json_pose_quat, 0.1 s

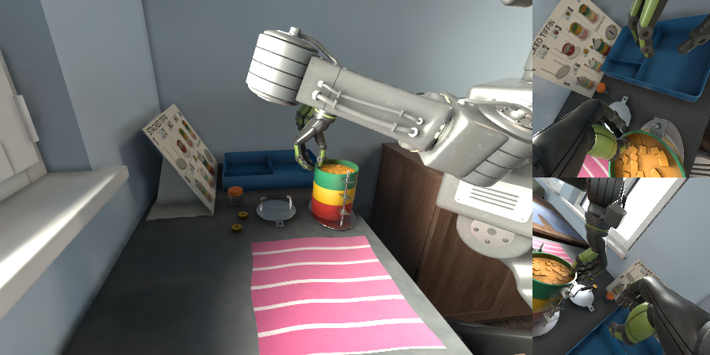R 518 38 203, 4 42 -91, 9 90 42, 34, tips 15 22 125, 21 72 125, 4 72 125, -12 72 122, -28 74 109. L 405 151 146, -26 -9 -96, -87 -42 27, 5, tips 15 -36 124, 22 -56 126, 4 -56 124, -12 -49 120, -27 -53 109. Base. Camera -31 707 420, 69 -59 -41, -65 -76 -1
{"right": {"position": [0.518, 0.038, 0.203], "rotation": [0.010, 0.051, 0.975, 0.214], "gripper": 0.034, "thumb": [0.015, 0.022, 0.125], "index": [0.021, 0.072, 0.125], "middle": [0.004, 0.072, 0.125], "ring": [-0.012, 0.072, 0.122], "little": [-0.028, 0.074, 0.109]}, "left": {"position": [0.405, 0.151, 0.146], "rotation": [0.110, 0.838, -0.529, -0.084], "gripper": 0.005, "thumb": [0.015, -0.036, 0.124], "index": [0.022, -0.056, 0.126], "middle": [0.004, -0.056, 0.124], "ring": [-0.012, -0.049, 0.120], "little": [-0.027, -0.053, 0.109]}, "base": [0.000, 0.000, 0.000]}

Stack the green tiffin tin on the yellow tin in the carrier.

{"right": {"thumb": [0.015, 0.023, 0.124], "index": [0.021, 0.071, 0.125], "middle": [0.004, 0.071, 0.125]}, "left": {"position": [0.404, 0.151, 0.145], "rotation": [0.110, 0.838, -0.528, -0.085], "gripper": 0.031, "thumb": [0.015, -0.021, 0.124], "index": [0.021, -0.068, 0.126], "middle": [0.004, -0.068, 0.125], "ring": [-0.012, -0.068, 0.121], "little": [-0.027, -0.069, 0.110]}}
